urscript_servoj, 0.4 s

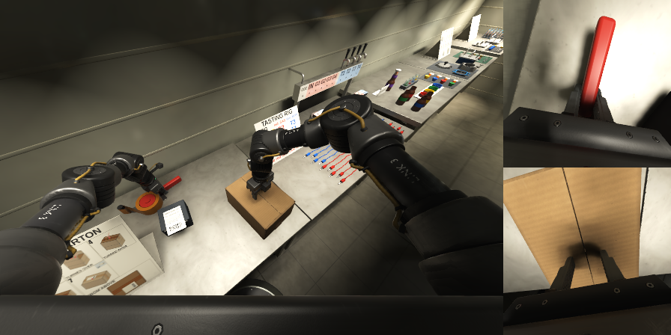R joints 89 -3 -125 79 -56 5 -49, 518 -35 142, 0 0 -100, 68 -74 0, 48. L joints 62 30 -105 23 -46 23 51, 609 471 18, 16 -15 -98, -68 -73 0, 22. Torso joints 874. Base. Head 0 50. Camera 126 0 785, 64 0 -77, 0 -100 0
servoj([1.5552, -0.0438, -2.1814, 1.3794, -0.9690, 0.0929, -0.8587]) # right
rq_move(144) # right
servoj([1.0904, 0.5237, -1.8262, 0.4101, -0.7990, 0.3944, 0.8977]) # left
rq_move(204) # left
set_torso([0.874])
set_base([0.000, 0.000, 0.0000])
set_head([0.0014, 0.8728])

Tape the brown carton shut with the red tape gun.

servoj([1.5470, -0.0456, -2.1850, 1.3706, -0.9638, 0.0925, -0.8622]) # right
rq_move(145) # right
servoj([1.1570, 0.6743, -1.6887, 0.6972, -0.9081, 0.2248, 0.9178]) # left
rq_move(254) # left
set_base([0.000, 0.000, -0.0001])
set_head([-0.0007, 0.8728])
